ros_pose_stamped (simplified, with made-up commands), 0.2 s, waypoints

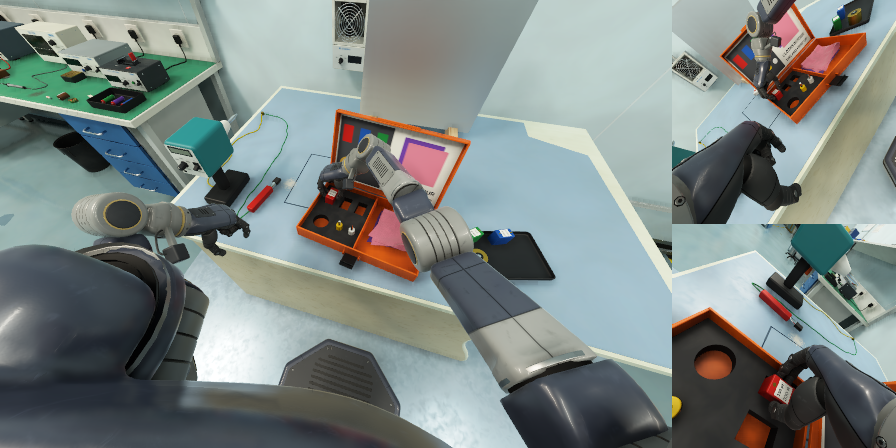R 602 184 48, 4 2 -100, 12 99 3, 29, tips 16 22 124, 24 67 125, 6 65 125, -10 43 56, -22 42 51. L 298 339 142, 0 0 -100, -90 43 0, 33, tips 15 -14 124, 15 -80 126, 7 -44 74, -10 -40 66, -22 -39 59. Base. Camera 100 21 616, 55 16 -82, 28 -96 0
right_pose: {position: {x: 0.6016, y: 0.1843, z: 0.0476}, orientation: {x: 0.061, y: 0.998, z: 0.012, w: 0.017}}
right_gripper: {position: 0.0289}
right_thumb: {thumb_x: 0.0160, thumb_y: 0.0217, thumb_z: 0.1245}
right_index: {index_x: 0.0241, index_y: 0.0666, index_z: 0.1254}
right_middle: {middle_x: 0.0065, middle_y: 0.0648, middle_z: 0.1246}
right_ring: {ring_x: -0.0098, ring_y: 0.0429, ring_z: 0.0555}
right_little: {little_x: -0.0218, little_y: 0.0420, little_z: 0.0508}
left_pose: {position: {x: 0.2980, y: 0.3389, z: 0.1424}, orientation: {x: 0.536, y: -0.844, z: 0.000, w: 0.001}}
left_gripper: {position: 0.0335}
left_thumb: {thumb_x: 0.0154, thumb_y: -0.0136, thumb_z: 0.1240}
left_index: {index_x: 0.0151, index_y: -0.0802, index_z: 0.1258}
left_middle: {middle_x: 0.0066, middle_y: -0.0438, middle_z: 0.0744}
left_ring: {ring_x: -0.0099, ring_y: -0.0399, ring_z: 0.0662}
left_little: {little_x: -0.0216, little_y: -0.0390, little_z: 0.0594}
base: {forward: 0.0000, left: 0.0000, turn_left: 0.000}

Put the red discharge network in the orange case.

right_pose: {position: {x: 0.6005, y: 0.1821, z: 0.0543}, orientation: {x: 0.068, y: 0.998, z: 0.010, w: 0.012}}
right_gripper: {position: 0.0401}
right_thumb: {thumb_x: 0.0160, thumb_y: 0.0153, thumb_z: 0.1245}
right_index: {index_x: 0.0241, index_y: 0.0757, index_z: 0.1254}
right_middle: {middle_x: 0.0065, middle_y: 0.0763, middle_z: 0.1256}
right_ring: {ring_x: -0.0099, ring_y: 0.0420, ring_z: 0.0574}
right_little: {little_x: -0.0216, little_y: 0.0410, little_z: 0.0528}
left_pose: {position: {x: 0.2984, y: 0.3392, z: 0.1422}, orientation: {x: 0.536, y: -0.844, z: 0.000, w: 0.001}}
left_gripper: {position: 0.0337}
left_thumb: {thumb_x: 0.0153, thumb_y: -0.0138, thumb_z: 0.1240}
left_middle: {middle_x: 0.0066, middle_y: -0.0431, middle_z: 0.0737}
left_ring: {ring_x: -0.0099, ring_y: -0.0398, ring_z: 0.0663}
left_little: {little_x: -0.0214, little_y: -0.0390, little_z: 0.0595}
